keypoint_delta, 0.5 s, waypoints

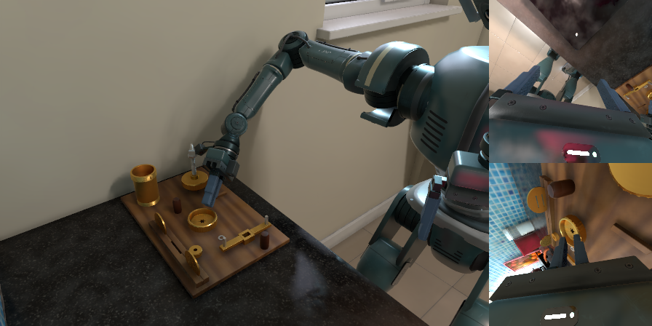R -93 531 681, -30 64 -71, 24 77 59, 14. L 307 338 341, 0 100 0, -91 0 41, 110. Base. Camera 586, 0 52 85, 100 1 0

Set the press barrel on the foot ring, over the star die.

R495437495510529518509522526 L500500500 B500500500
